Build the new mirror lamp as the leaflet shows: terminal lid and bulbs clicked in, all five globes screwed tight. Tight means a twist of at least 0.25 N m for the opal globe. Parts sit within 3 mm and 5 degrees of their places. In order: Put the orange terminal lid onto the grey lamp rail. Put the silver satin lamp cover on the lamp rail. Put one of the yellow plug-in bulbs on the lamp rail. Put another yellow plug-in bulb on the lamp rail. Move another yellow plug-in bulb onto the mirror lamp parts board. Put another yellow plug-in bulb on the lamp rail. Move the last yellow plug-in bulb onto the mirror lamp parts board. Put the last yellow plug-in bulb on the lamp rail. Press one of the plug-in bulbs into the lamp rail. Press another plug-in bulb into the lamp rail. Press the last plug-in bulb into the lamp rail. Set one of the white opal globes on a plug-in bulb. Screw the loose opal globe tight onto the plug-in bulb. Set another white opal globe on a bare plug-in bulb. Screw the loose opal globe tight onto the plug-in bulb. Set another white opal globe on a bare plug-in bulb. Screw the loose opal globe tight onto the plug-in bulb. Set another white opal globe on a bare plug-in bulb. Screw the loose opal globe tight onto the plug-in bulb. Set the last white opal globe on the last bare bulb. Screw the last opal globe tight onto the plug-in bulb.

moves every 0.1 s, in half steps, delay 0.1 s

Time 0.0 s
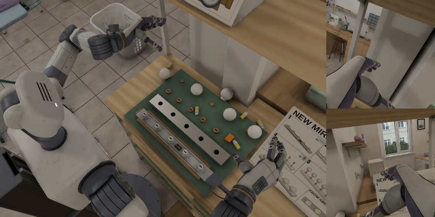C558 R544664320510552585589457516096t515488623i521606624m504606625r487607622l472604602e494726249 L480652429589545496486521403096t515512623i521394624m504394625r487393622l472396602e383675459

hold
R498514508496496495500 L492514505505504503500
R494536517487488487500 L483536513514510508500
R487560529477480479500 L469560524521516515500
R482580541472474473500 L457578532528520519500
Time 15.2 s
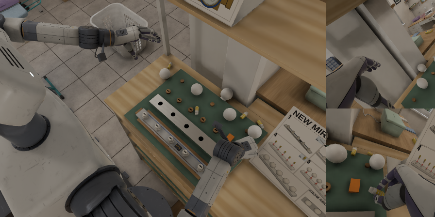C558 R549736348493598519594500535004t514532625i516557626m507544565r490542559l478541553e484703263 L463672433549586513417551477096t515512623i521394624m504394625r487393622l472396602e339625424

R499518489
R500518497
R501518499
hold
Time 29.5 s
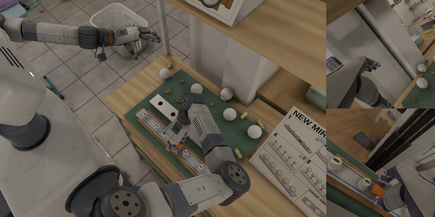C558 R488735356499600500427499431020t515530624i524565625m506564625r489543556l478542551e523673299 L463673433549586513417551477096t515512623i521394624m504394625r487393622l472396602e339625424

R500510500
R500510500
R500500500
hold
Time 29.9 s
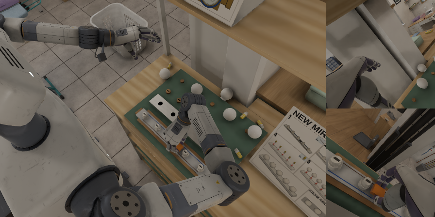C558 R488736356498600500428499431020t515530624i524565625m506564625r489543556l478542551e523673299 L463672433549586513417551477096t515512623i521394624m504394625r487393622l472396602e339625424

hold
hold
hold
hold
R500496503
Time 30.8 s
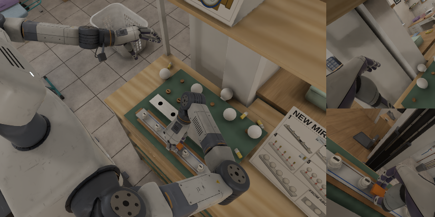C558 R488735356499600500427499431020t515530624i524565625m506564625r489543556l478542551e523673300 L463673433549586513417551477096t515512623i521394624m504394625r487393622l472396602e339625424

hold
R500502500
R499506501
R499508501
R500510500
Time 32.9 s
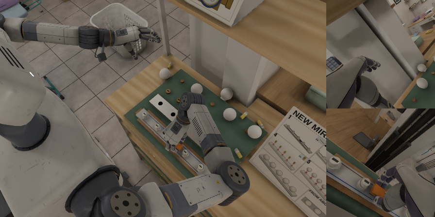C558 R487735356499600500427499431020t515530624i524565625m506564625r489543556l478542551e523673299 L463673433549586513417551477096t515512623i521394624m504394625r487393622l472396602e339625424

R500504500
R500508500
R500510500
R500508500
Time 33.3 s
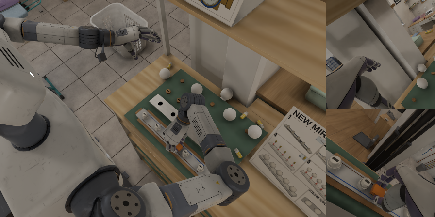C558 R487736356498600500428499431020t515530624i524565625m506564625r489543556l478542551e523674299 L463673433549586513417551477096t515512623i521394624m504394625r487393622l472396602e339625424

R500510500
R500510500
hold
hold
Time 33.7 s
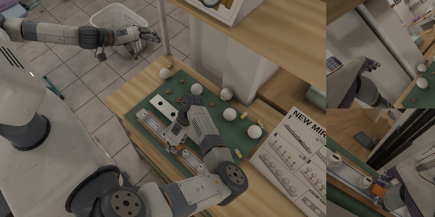C558 R487738356499600500427499431020t515530624i524565625m506564625r489543556l478542551e522674300 L463673433549586513417551477096t515512623i521394624m504394625r487393622l472396602e339625424

hold
Rt503532486i498485495m499483492r500499501
Rt506547473i496476491m499475486l501500501
R500502500t507550469i496474489m498473485
R500508500r500501500l501500500
R497512500i499473489l500500499
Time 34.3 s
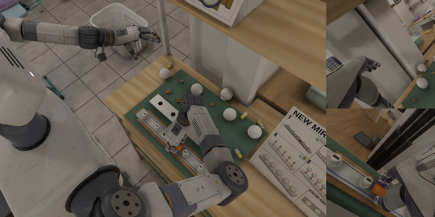C558 R488738356499600500427499431018t514531624i521565625m505564624r490542557l478542552e522674300 L463673433549586513417551477096t515512623i521394624m504394625r487393622l472396602e339625424

R499516499r500501499
R500522497
R503528497t507550468m497474487
R503530497
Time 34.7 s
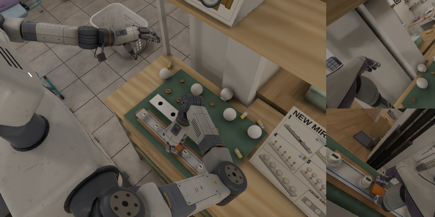C558 R487739356499600501427500431018t516531624i527563625m508564624r490543556l478542551e522674300 L463672433549586513417551477096t515512623i521394624m504394625r487393622l472396602e339625424

hold
hold
hold
R503522497t503529488i495487496m499486494
R504514496t500499500i500499500m500499500
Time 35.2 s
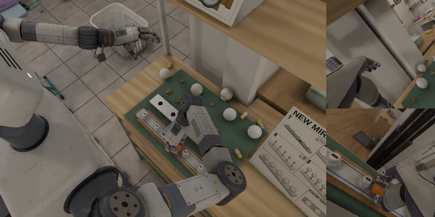C558 R487739356499600501427500431018t516531624i528563625m506564625r490543556l478542551e521675300 L463672433549586513417551477096t515512623i521394624m504394625r487393622l472396602e339625424

R503502497t500498500i501502500m500502500
R501490499t501496500i502504500m500504500
R501468501t501490500i500510500m500510500r500499502l500499501
R499450504499506501500t500497500i498504500m500503500r500500503
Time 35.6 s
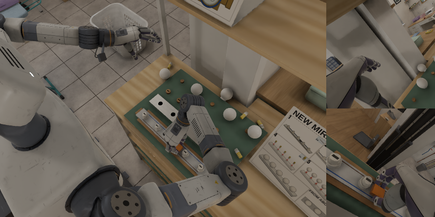C558 R487738356499600500427499431024t516527624i528566625m506567625r490543556l478542551e522675300 L463673433549586513417551477096t515512623i521394624m504394625r487393622l472396602e339625424

R500458506497524503500t499488500i498512500m500512500r500498505l501498505
R503476511496546504500t499480500i498521500m500521500r500499503l501499504
R508492515493568507500i498519500m500519500r500497504
R509498517492580509500i498511500r500498504l500500502
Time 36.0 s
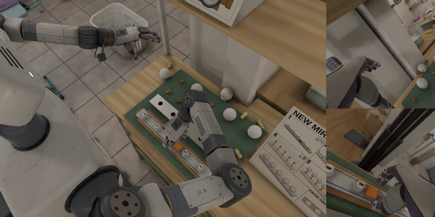C558 R487730357497600499417497445051t515515624i526580625m506580626r490542560l478540555e524673297 L463672433549586513417551477096t515512623i521394624m504394625r487393622l472396602e339625424

R511500515492584509500e507514442
R511500515493586507500l500500502e507514436
R511500515495588509500r500500502e502516426
R509500517496590510500l501500502
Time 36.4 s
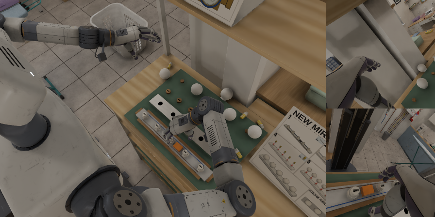C558 R489729361490599497401490502074t515502624i524591625m506592625r490540564l478540557e525677286 L463672433549586513417551477096t515512623i521394624m504394625r487393622l472396602e339625424

R509500517501588511500r500501501
R511500515503588511500r500501501
R509500514503588511500l500500501
R508500512503588511500
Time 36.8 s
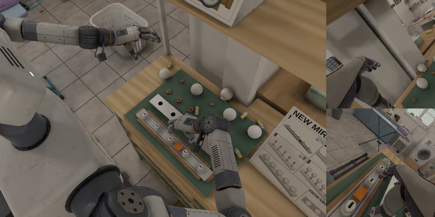C558 R491729365482598505423483562074t515502624i524591625m506592625r490540566l479539559e523681269 L463672433549586513417551477096t515512623i521394624m504394625r487393622l472396602e339625424

R506502514505588510500
R504500514509584508500
R501500514510582507500e404560451
R501498514512582505500e358580466
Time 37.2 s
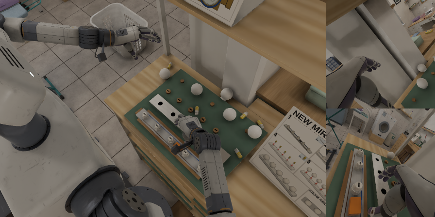C558 R493729368482596520476476594074t515502624i524591625m506592625r490540566l478539559e515686255 L463672433549586513417551477096t515512623i521394624m504394625r487393622l472396602e339625424

R502498515511586502500
R504500517511588499500
R505502513508584500500e295548530
R503502511508578500500e335522539
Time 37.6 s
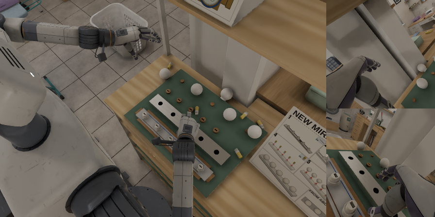C558 R494729371492594534527470591074t515502624i524591625m506592625r490540566l478539559e480702252 L463672433549586513417551477096t515512623i521394624m504394625r487393622l472396602e339625424

R503500511507560498500e390508538
R502500507504542498500e431502532
R502500504501524499500
hold
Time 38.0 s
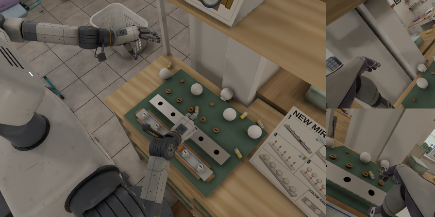C558 R496729374511592539569465563074t515502624i524591625m506592625r490540566l478539559e455705259 L463673433549586513417551477096t515512623i521394624m504394625r487393622l472396602e339625424

hold
hold
R503506511485500505500e542506522
R505512521469500510500e580508551
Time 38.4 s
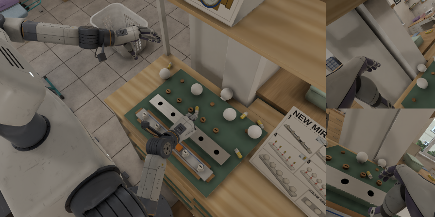C558 R496729374513592538572465560074t515502624i524591625m506592625r490540566l478539559e453705260 L463672433549586513417551477096t515512623i521394624m504394625r487393622l472396602e339625424

R511514529458500513500e594504577
R511518529454500515500e588496591
R508522524461498513500e572490576
R502528515474498508500e555488550
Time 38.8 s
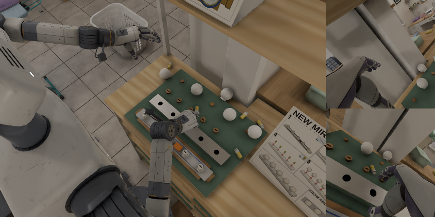C558 R497732378506598517574485566074t515502624i524591625m506592625r490540566l478539559e470705274 L463672433549586513417551477096t515512623i521394624m504394625r487393622l472396602e339625424

R500534506486500504500e543490520
R501534501t500508500i500494500m500494500e536494502
R501522499t500514500i500488500m500488500e522496496
R500508500t500513500i500488500m500488500
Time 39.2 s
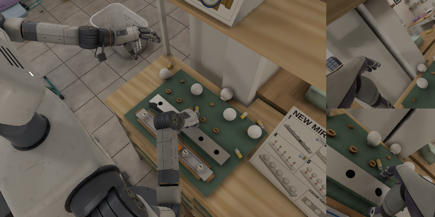C558 R497739380501600499574500567072t515503624i524590625m506591625r490540566l478539559e480703280 L463673433549586513417551477096t515512623i521394624m504394625r487393622l472396602e339625424

Rt500501500i499500500m500499500
Rt500508500i499498500m500498499r500500499l500500499
R500500500t501521497i499492499m500493498r500500497l500500497
Rt502532493i499485498m500486496l501500497
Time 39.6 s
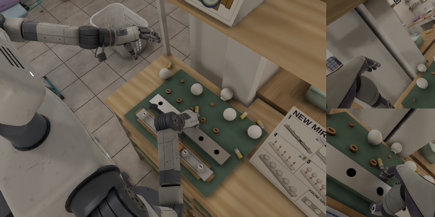C558 R497740380500600500574500567057t515511624i524583626m506583626r490540566l478539559e481703280 L463673433549586513417551477096t515512623i521394624m504394625r487393622l472396602e339625424

Rt502529494i499485498m500486497r500500497
R500496500t502531492i499482497m499483496r500500497l501501498
R500478500l501501498
R500458500r500500497l500500498
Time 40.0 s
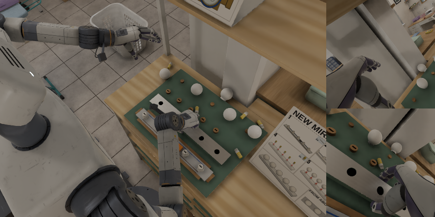C558 R498740380500600500574500567052t515515624i523582625m506582625r490540563l479540556e481703280 L463673433549586513417551477096t515512623i521394624m504394625r487393622l472396602e339625424

R500450500i499483498r500500497l500500498
R499456501e520494510
R499474501r500501497l500501498e523494507
hold
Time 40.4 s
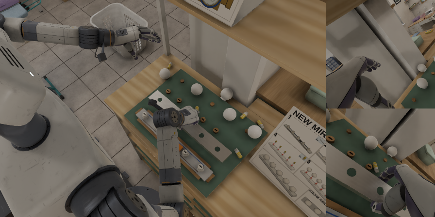C558 R497731380500600500574500567052t515515624i523582625m506582625r490540559l479540553e483703282 L463673433549586513417551477096t515512623i521394624m504394625r487393622l472396602e339625424

hold
R500498500t503532493r500501499l500501499
R497496497
R487490488
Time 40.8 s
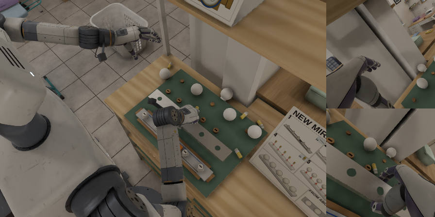C558 R498730380500600500574500567052t515515624i523581625m506582625r490541557l478541552e485702282 L463673433549586513417551477096t515512623i521394624m504394625r487393622l472396602e339625424

R472484474t503532492r499501499
R457486461
R447494452
R444498449
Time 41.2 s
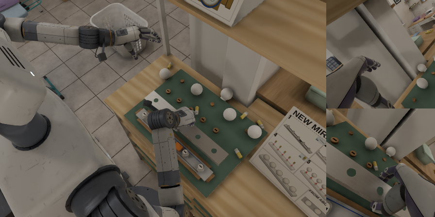C558 R492728375500600500574500567052t515514624i523581625m506582625r490542556l478542551e482703278 L463673433549586513417551477096t515512623i521394624m504394625r487393622l472396602e339625424

R447502452
R460510464e484504464
R475520477e492500474
R488526489e495500482
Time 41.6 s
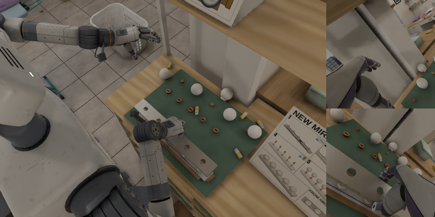C558 R481728365500600500574500567052t515514624i523581625m506581625r490542556l478542551e477705269 L463672433549586513417551477096t515512623i521394624m504394625r487393622l472396602e339625424

R496528496e498500487
R500518500
hold
hold
